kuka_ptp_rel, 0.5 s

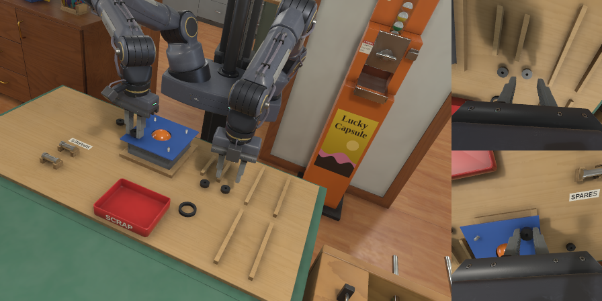R joints 22 57 55 77 -63 82 -124, 562 -163 95, 0 0 -100, -26 -96 0, 23. L joints -19 59 -16 60 -7 66 12, 614 110 74, 0 0 -100, 2 100 0, 40. Torso joints 537. Base. Camera 1283 116 634, -81 -3 -59, -17 97 18

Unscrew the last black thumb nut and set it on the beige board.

R: PTP_REL {A1 1.53, A2 1.76, A3 4.49, A4 0.05, A5 -3.25, A6 2.77, A7 -38.35}
R: GRIP(0.1)
